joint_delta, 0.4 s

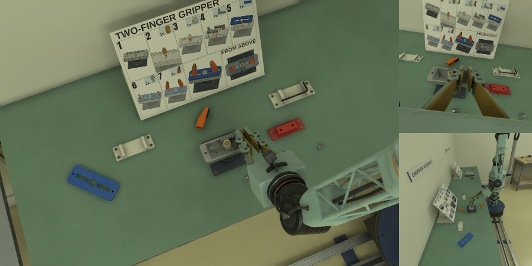R joints -40 49 110 -89 52 -25, 813 301 110, 66 -49 -58, -60 -80 0, 11. Torso joints 164. Base. Camera 680 740 1244, 20 -31 -93, -85 -52 -1

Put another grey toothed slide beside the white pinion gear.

R500507499494500508489
